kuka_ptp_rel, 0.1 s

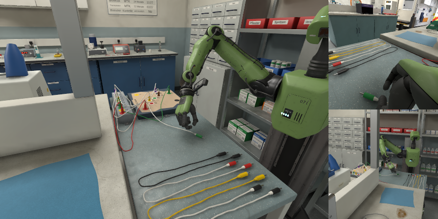R joints -22 132 118 19 143, 467 -213 31, -15 44 -89, 95 32 0, 5, tips 18 32 106, 18 62 108, 6 43 74, -10 40 66. Torso joints 472. Base. Camera 887 216 411, -48 -75 -45, -84 54 1

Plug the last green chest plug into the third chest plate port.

PTP_REL {A1 -0.23, A2 1.05, A3 1.15, A4 -2.10, A5 -0.01}
GRIP(5.2)
